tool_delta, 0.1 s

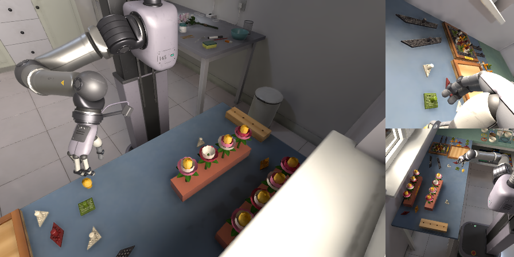R -233 431 291, 1 100 0, -23 0 -97, 36, tips 12 15 105, 20 64 106, 5 64 105, -8 34 55. Base. Camera 549, 4 70 71, 100 -6 0

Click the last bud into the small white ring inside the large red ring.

R473507517500499517501t500499500i500501500m500500500r500500500
